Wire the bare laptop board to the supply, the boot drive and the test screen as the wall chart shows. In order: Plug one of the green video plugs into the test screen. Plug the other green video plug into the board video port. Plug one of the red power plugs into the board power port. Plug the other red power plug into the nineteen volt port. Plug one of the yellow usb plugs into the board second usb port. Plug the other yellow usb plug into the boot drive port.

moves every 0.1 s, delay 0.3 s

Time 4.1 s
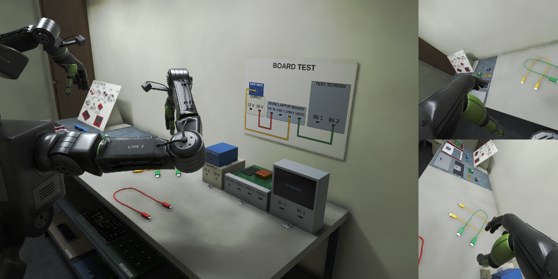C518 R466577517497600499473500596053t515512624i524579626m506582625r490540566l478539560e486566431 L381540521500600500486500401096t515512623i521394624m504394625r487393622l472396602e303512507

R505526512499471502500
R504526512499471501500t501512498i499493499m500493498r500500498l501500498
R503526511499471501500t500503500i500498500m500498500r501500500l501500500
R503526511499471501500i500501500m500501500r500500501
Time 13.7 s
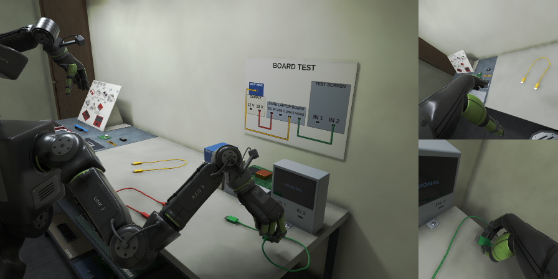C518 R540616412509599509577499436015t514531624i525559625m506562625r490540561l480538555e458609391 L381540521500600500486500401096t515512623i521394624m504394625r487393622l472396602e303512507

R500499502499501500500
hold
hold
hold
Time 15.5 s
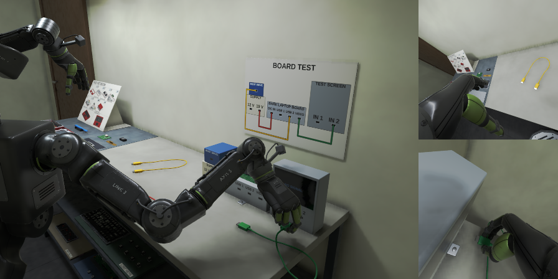C518 R555616426512599506560498420015t514531624i525559625m506562625r490540561l480538555e473600406 L381540521500600500486500401096t515512623i521394624m504394625r487393622l472396602e303512507

R504498505
R502498504501500499500
R501498503
R501498503
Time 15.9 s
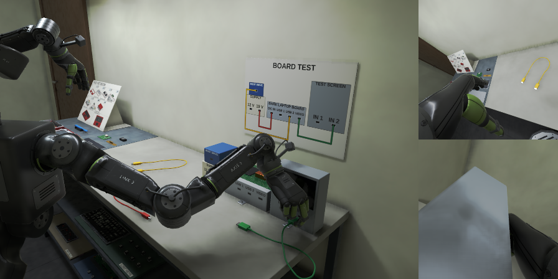C518 R561616432511599506557498418015t514531624i525559625m506562625r490540561l480538555e478594412 L381540521500600500486500401096t515512623i521394624m504394625r487393622l472396602e303513507

R501498504
R502499504
R502499505
R501499506
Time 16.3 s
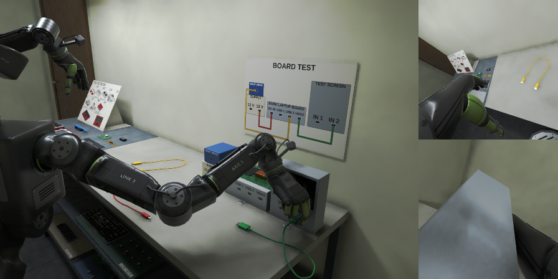C518 R562616433512599506557498418015t513531624i525559625m506562625r490540561l480538555e479594413 L381540521500600500486500401096t515512623i521394624m504394625r487393622l472396602e303512507

hold
hold
R499498502
R497497499
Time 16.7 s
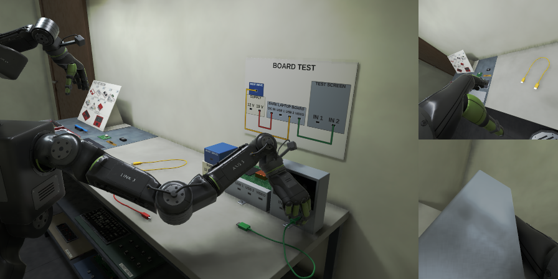C518 R562616433512599506556498417014t513531624i525559625m506562625r490540561l480538555e479593413 L381540520500600500486500401096t515512623i521394624m504394625r487393622l472396602e303512507

R497498498
R498498499
R499498500
hold
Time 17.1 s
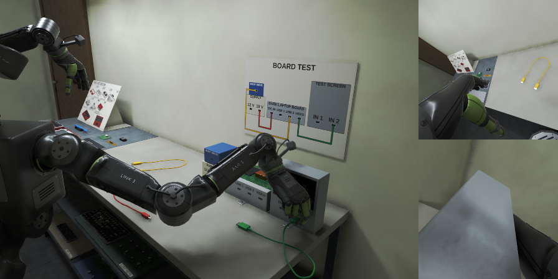C518 R562616433512599506557498418015t514531624i525559625m506562625r490540561l480538555e479594413 L381540521500600500486500401096t515512623i521394624m504394625r487393622l472396602e303513507

R500498502
R501498503
R502498503
R502499504
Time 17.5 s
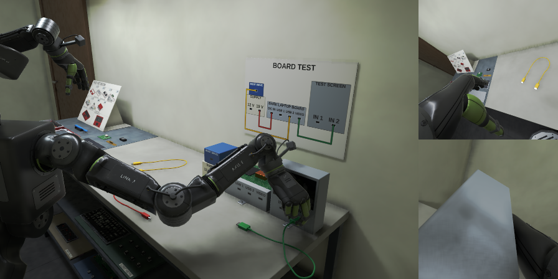C518 R562616433512599506557498418015t514531624i525559625m506562625r490540561l480538555e478594413 L381540521500600500486500401096t515512623i521394624m504394625r487393622l472396602e303513507

R501499505
R501499505
R501499505
hold
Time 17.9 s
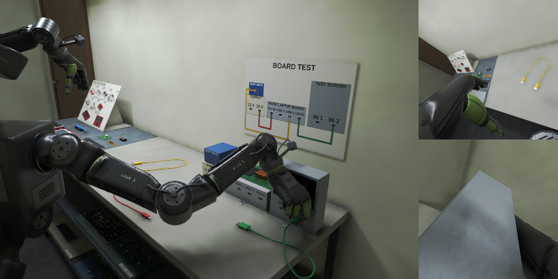C518 R562616433512599506556498417014t512531624i525559625m506562625r490540561l480538555e479594413 L381540521500600500486500401096t515512623i521394624m504394625r487393622l472396602e303512507

R501498505
hold
R501498504
R499498501
